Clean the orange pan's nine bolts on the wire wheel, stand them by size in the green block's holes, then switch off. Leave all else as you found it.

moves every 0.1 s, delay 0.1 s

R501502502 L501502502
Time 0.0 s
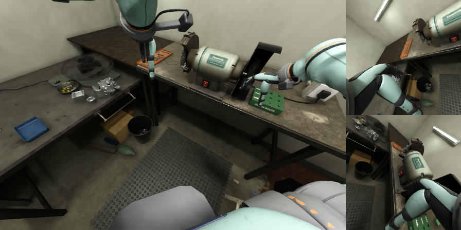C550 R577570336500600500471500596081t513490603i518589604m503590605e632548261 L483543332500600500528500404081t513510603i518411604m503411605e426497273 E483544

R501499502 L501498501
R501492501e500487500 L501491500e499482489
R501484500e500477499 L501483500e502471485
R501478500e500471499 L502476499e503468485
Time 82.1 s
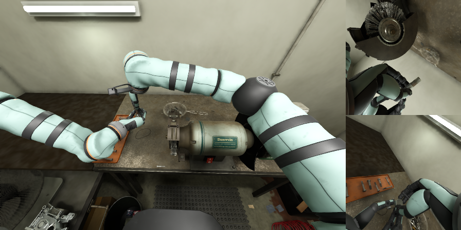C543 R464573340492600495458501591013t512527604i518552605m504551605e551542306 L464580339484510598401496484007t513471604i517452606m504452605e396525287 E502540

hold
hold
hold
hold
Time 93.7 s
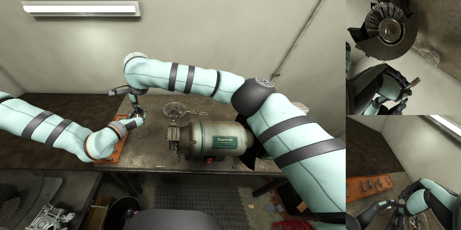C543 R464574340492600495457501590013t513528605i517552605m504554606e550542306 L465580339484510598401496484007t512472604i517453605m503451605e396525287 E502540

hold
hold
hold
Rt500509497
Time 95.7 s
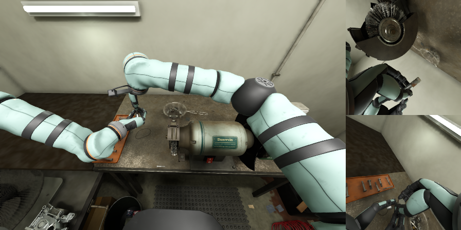C543 R464574340492600495457501590013t513528604i517552605m504554606e550542306 L465580339484510598401496484010t512473605i517452605m503451605e396525287 E502540

Lt500502500i500497500m500497500
Lt500506500i500492500m500493500
Lt501505500
Li500494500
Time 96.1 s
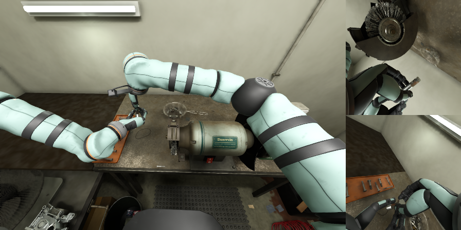C543 R464574340492600495457501590012t513528604i517551605m504554606e550542306 L464580339484510598401496484016t512476605i517448605m503447605e396525287 E502540

hold
hold
hold
hold
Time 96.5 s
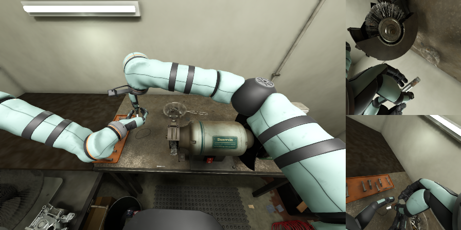C543 R464574340492600495457501591012t513528604i517551605m504554606e550542306 L464580339484510598401496484024t513479605i518443605m503442605e396525287 E502540

hold
L502502500
L503506503
R501499499 L504510505e498505501
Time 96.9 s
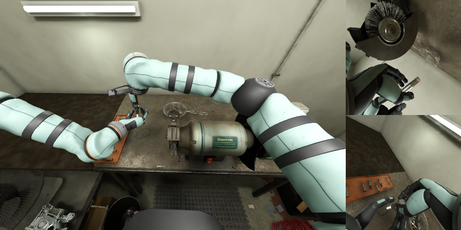C543 R464574340492600495457501591012t513528604i517551605m504554606e550542306 L465580339484510598401496484024t513479605i518443605m503442605e396525287 E502540

R501495499 L504513502500499500500e499509503
R502489499 L502514500499496497500e499511504
R503480499 L499513500498493493500
R506473498 L494513501496490490500
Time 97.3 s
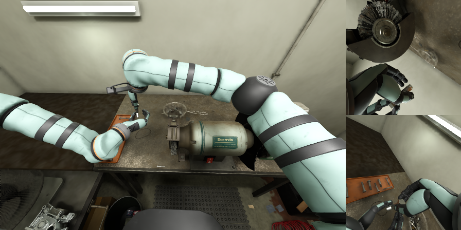C543 R464571340492600495457501591012t513528604i517551605m504554606e550541305 L465585341481511598402498481025t513479605i518442605m503442605e396531290 E502540

R513466496501499499500t499511497i500495498m500493497 L488510501495486486500
R522463495502499497500t499512497i500494498m500492497 L485508501495483484500
R532462494502499496500t499512496 L484507501495482483500
R540464495502499496500 L483507502495482483500e495507497
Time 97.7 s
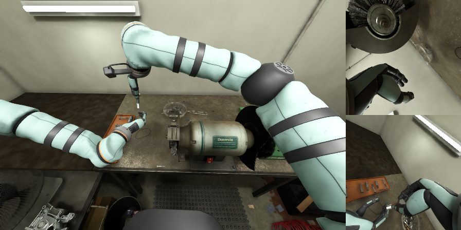C543 R469557339494600496457501590011t513528604i518550604m503554606e554532304 L460589341465523591409515462025t513479605i518442605m503442605e395540291 E502540

R547471498502499496500t500512496 L483507503495482483500
R553480501502501497500m501492496e538489494 L483507503494483483500
R558490505501502498500 L482508503494483483500
R561496508500503499500 L482507504495482483500
